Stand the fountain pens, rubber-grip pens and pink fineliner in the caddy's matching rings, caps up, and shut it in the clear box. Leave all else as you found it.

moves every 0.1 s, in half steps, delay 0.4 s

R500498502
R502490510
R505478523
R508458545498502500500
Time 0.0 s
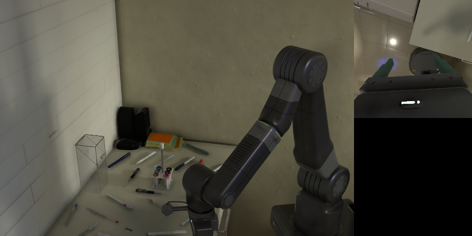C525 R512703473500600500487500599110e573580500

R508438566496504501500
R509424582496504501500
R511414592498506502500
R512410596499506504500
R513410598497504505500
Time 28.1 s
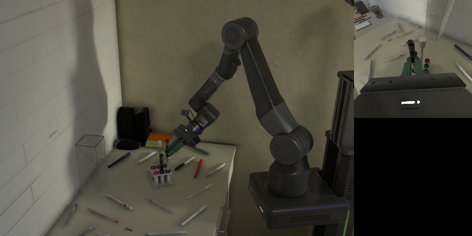C525 R487707614428551453446501584009e553588619

R502546498
R502540500
R502528500
R502512498
hold
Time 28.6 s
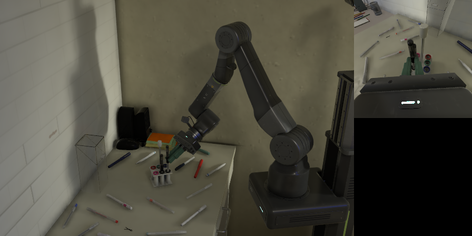C525 R487715614428551453446501584009e548593624

R502498498
hold
hold
hold
hold
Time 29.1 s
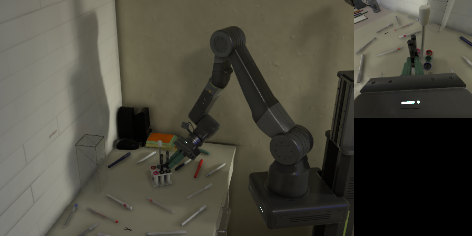C525 R487720614428551453446501584009e544597628

hold
hold
hold
hold
hold
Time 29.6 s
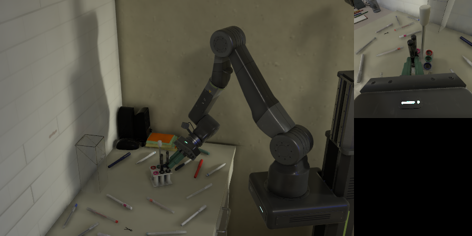C525 R487720614428551453446501584009e544597628

hold
R502500500500500502511
hold
hold
hold
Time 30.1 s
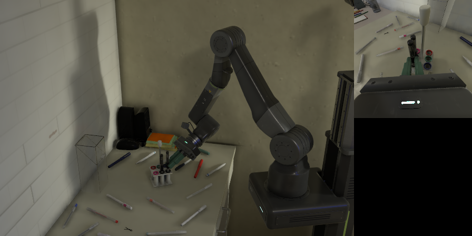C525 R487720614428551453446501584009e544597628

hold
R500498498
hold
hold
hold
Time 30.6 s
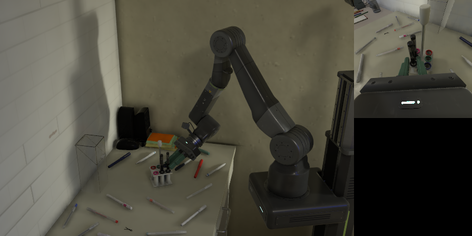C525 R487720614428550453446501584020e544598629

hold
hold
hold
hold
hold
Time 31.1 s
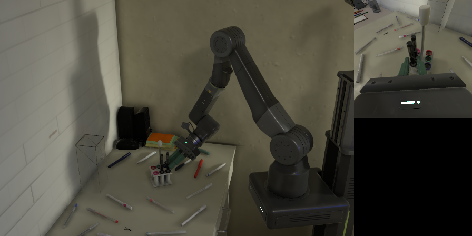C525 R487720614428550453446501584020e544598629

hold
hold
hold
hold
hold
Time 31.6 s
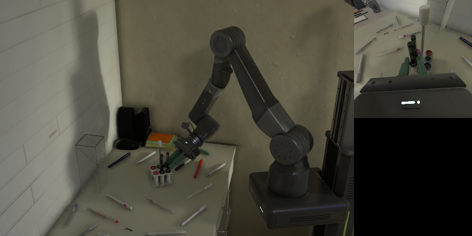C525 R487720614428550453446501584020e544598629

hold
hold
R518488508
R535476521498502498500
R548466535487514497500
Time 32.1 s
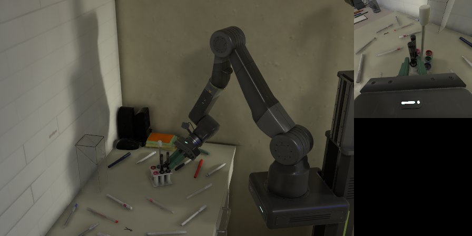C525 R487720614428550453446501584020e544598629

R551466540474524493500
R541476540463536491500
R528486535457542489512
R521492532453544490500
R519496531451544490500
R517498531451544490500
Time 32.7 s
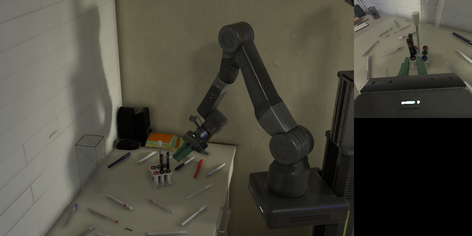C525 R496714621425548455454510588020e553594631

R514500530451544492500
R514502530451546492500
R514502530451546492500
R516502529452544494500
R517504531452544494500
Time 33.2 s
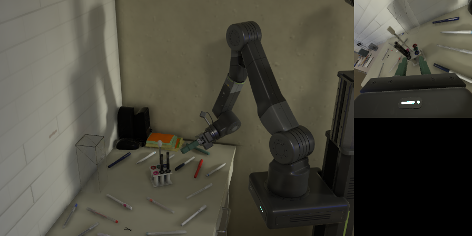C525 R501712630413539469493552585032e560595639

R517506531450544494500
R517506531450544496500
R516508529453544498500
R517508531453544498500
R518508529451544498500
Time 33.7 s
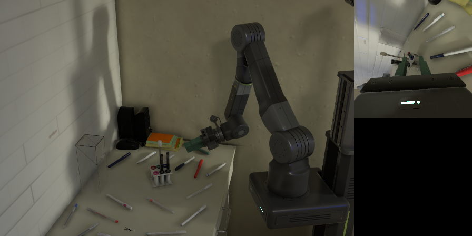C525 R506713639407536490526583549032e564598645

R519508531451546498500
R518510529451546500500
R518510529453546502500
R520512528454546504500
R522512528454546504500
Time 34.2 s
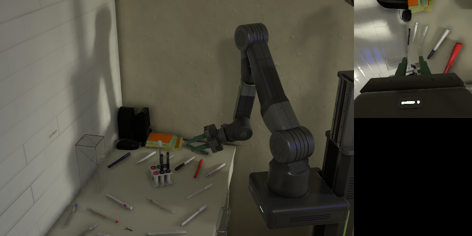C525 R510715647408538511538592494032e568599648

R522512528454548504500
R520512528454548506500
R522512528454548506500
R522512528455548508500
R524512526457550507500
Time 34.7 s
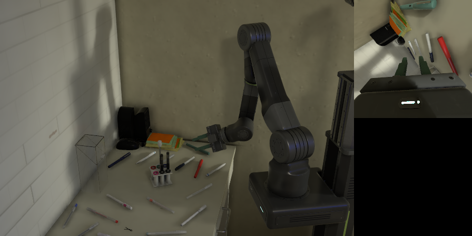C525 R515718655416546530522578441032e571598648

R523514524459552509500
R523514524459552509500
R523516524459552509500
R523514522461552510500
R523514520463552510500
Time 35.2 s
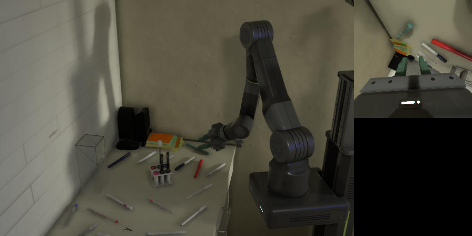C525 R521722663430557543484546413032e572595646

R520510518469544509500
R515508513477534507500
R508504507487520505500
hold
hold
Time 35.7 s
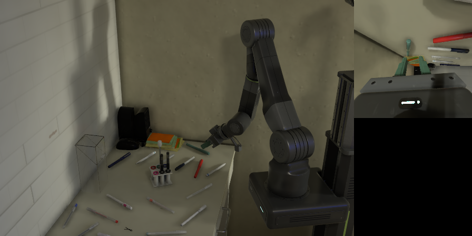C525 R528726670447569550440511421032e572593643

hold
hold
hold
R500500498
hold
hold
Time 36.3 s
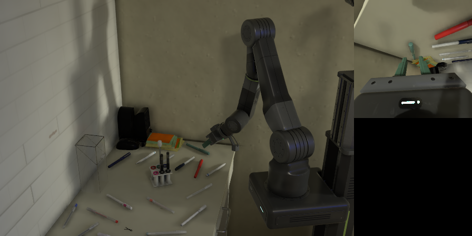C525 R529727672452572550428500431032e573592642

hold
R491510508500498500500
R481522518500496500500
R475530526500496500500
R475532526502496500500
R478530521
R481526516
R486520511
R490514508
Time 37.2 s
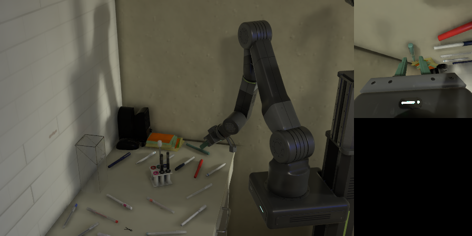C525 R526731675451572549429500430032e570597646

R495506505
hold
R500500500
R500500498500500500469
hold
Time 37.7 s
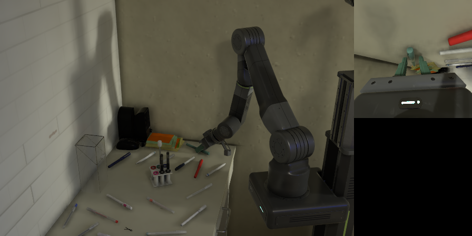C525 R522738679451572549430500429032e565603652

hold
hold
hold
hold
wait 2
R502476500
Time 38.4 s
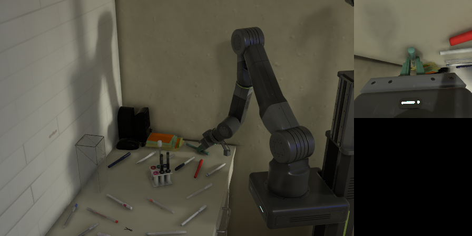C525 R521738680451572549430500429013e565604652

R500452498502496500500
R488436490516478499500
R476436483530460498500
R470444476538450498500
R467454472540446498500
R467462472543446499500
R467464472543446499500
